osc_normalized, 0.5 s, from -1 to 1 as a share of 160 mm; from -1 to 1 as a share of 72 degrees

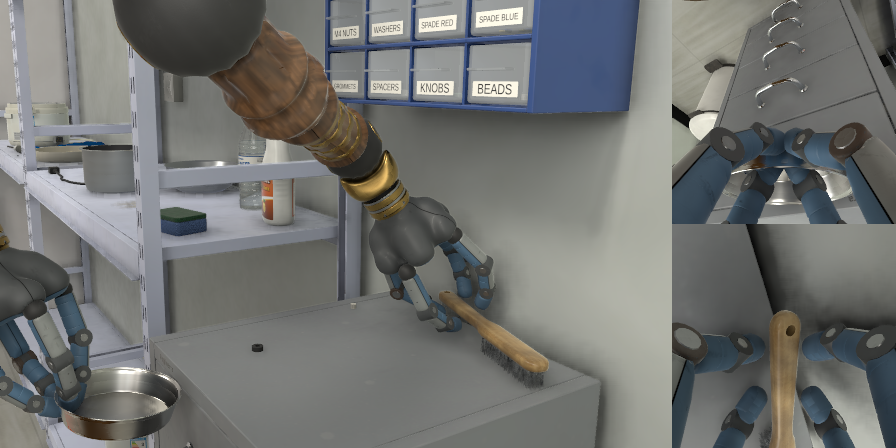R 868 92 37, 57 -14 -81, 39 -82 41, 51, tips 0 -35 179, 35 -1 179, 0 35 179, -35 0 179. L 336 144 -6, 35 -22 -91, -26 91 -31, 4, tips 0 12 178, 10 0 179, -1 -11 179, -10 -1 179. Camera 253 -629 350, 49 85 -21, 87 -49 1

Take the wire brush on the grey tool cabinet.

[0.000, 0.000, 0.000, 0.000, 0.000, 0.000, 0.67, 0.000, 0.062, -0.001, -0.055, 0.002, -0.002, 0.000, -0.063, 0.001, 0.063, 0.000, 0.001, 0.000, 0.000, 0.000, 0.000, 0.000, 0.000, 1.00, 0.000, 0.000, 0.000, 0.000, 0.000, 0.000, 0.000, 0.000, 0.000, 0.000, 0.000, 0.000]
